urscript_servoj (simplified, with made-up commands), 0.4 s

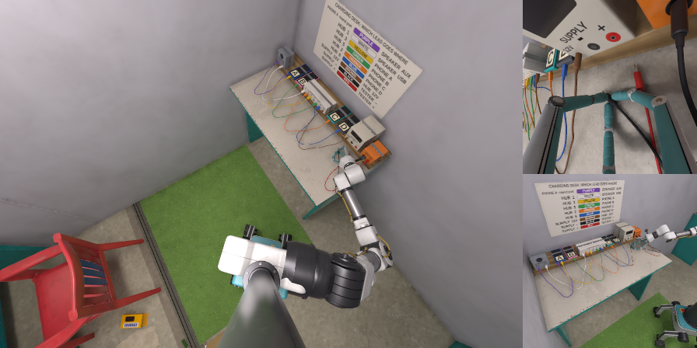R joints 17 39 -36 91 18 -38 -150, 703 -305 13, 75 13 -65, -64 -12 -76, 9, tips 0 -10 200, 11 4 199, -11 4 199. Torso joints 488. Base. Camera 27 -4 1142, 35 10 -93, 24 -97 -1
servoj([0.2936, 0.6825, -0.6323, 1.5873, 0.3167, -0.6576, -2.6145])
rq_move(242)
set_thumb([0.000, -0.010, 0.200])
set_index([0.011, 0.004, 0.199])
set_middle([-0.011, 0.004, 0.199])
set_torso([0.488])
set_base([0.000, 0.000, 0.0000])

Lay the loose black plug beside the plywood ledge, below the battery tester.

servoj([0.2939, 0.6828, -0.6336, 1.5882, 0.3175, -0.6602, -2.6135])
rq_move(255)
set_thumb([0.000, -0.008, 0.199])
set_index([0.007, 0.004, 0.199])
set_middle([-0.006, 0.004, 0.198])
set_base([0.000, 0.000, -0.0001])
